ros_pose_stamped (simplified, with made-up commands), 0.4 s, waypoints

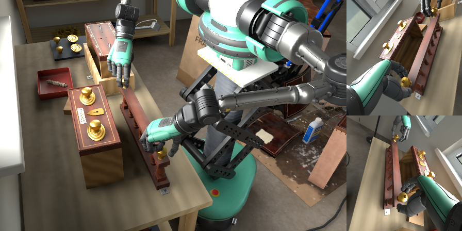R 442 -60 140, 1 -1 -100, 65 76 0, 38, tips 15 20 124, 24 73 125, 6 74 125, -10 40 66, -22 39 59. L 508 282 138, 0 0 -100, -63 77 0, 38, tips 15 -20 124, 24 -73 125, 6 -73 125, -10 -39 65, -22 -39 59. Camera 838 775 773, -45 -61 -65, -83 55 6
right_pose: {position: {x: 0.4415, y: -0.0603, z: 0.1405}, orientation: {x: 0.347, y: 0.938, z: -0.001, w: 0.006}}
right_gripper: {position: 0.0382}
right_thumb: {thumb_x: 0.0149, thumb_y: 0.0199, thumb_z: 0.1245}
right_index: {index_x: 0.0242, index_y: 0.0727, index_z: 0.1253}
right_middle: {middle_x: 0.0058, middle_y: 0.0736, middle_z: 0.1251}
right_ring: {ring_x: -0.0098, ring_y: 0.0403, ring_z: 0.0657}
right_little: {little_x: -0.0215, little_y: 0.0389, little_z: 0.0592}
left_pose: {position: {x: 0.5079, y: 0.2821, z: 0.1383}, orientation: {x: 0.336, y: -0.942, z: 0.002, w: 0.001}}
left_gripper: {position: 0.0382}
left_thumb: {thumb_x: 0.0150, thumb_y: -0.0199, thumb_z: 0.1244}
left_index: {index_x: 0.0237, index_y: -0.0732, index_z: 0.1250}
left_middle: {middle_x: 0.0059, middle_y: -0.0732, middle_z: 0.1254}
left_ring: {ring_x: -0.0101, ring_y: -0.0392, ring_z: 0.0649}
left_little: {little_x: -0.0217, little_y: -0.0393, little_z: 0.0592}

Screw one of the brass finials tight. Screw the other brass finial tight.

right_pose: {position: {x: 0.4448, y: -0.0611, z: 0.1394}, orientation: {x: 0.077, y: 0.997, z: 0.000, w: 0.005}}
right_gripper: {position: 0.0373}
right_thumb: {thumb_x: 0.0149, thumb_y: 0.0215, thumb_z: 0.1245}
right_index: {index_x: 0.0237, index_y: 0.0712, index_z: 0.1252}
right_middle: {middle_x: 0.0058, middle_y: 0.0727, middle_z: 0.1250}
right_ring: {ring_x: -0.0099, ring_y: 0.0405, ring_z: 0.0650}
right_little: {little_x: -0.0211, little_y: 0.0391, little_z: 0.0593}
left_pose: {position: {x: 0.5081, y: 0.2818, z: 0.1385}, orientation: {x: 0.586, y: -0.810, z: 0.001, w: 0.000}}
left_gripper: {position: 0.0373}
left_thumb: {thumb_x: 0.0150, thumb_y: -0.0215, thumb_z: 0.1244}
left_index: {index_x: 0.0240, index_y: -0.0727, index_z: 0.1250}
left_middle: {middle_x: 0.0059, middle_y: -0.0717, middle_z: 0.1253}
left_ring: {ring_x: -0.0101, ring_y: -0.0394, ring_z: 0.0656}
left_little: {little_x: -0.0213, little_y: -0.0391, little_z: 0.0593}
